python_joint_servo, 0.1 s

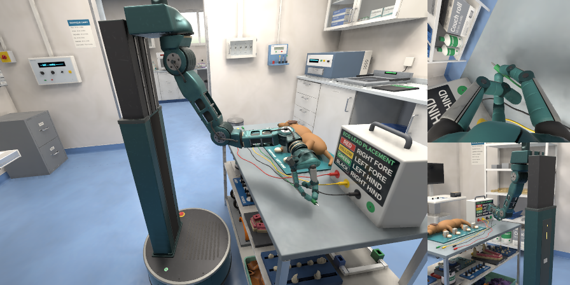R joints 13 23 76 -72 -65 -107, 545 -289 63, 14 -60 -79, -22 76 -62, 17, tips 0 29 106, 9 5 154, -9 5 154. Torso joints 622. Base. Camera 266 -830 518, -8 91 -42, 100 6 -5
arm.servo_j([0.229, 0.396, 1.330, -1.263, -1.138, -1.873])
arm.gripper.move(0.017)
arm.move_thumb(0.000, 0.029, 0.106)
arm.move_index(0.009, 0.005, 0.154)
arm.move_middle(-0.009, 0.005, 0.154)
torso.move(0.622)
base.move(0.000, 0.000, 0.000)

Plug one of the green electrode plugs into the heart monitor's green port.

arm.servo_j([0.249, 0.368, 1.299, -1.373, -0.975, -1.823])
arm.gripper.move(0.015)
arm.move_thumb(0.000, 0.029, 0.107)
arm.move_index(-0.008, -0.005, 0.144)
arm.move_middle(0.008, -0.005, 0.144)
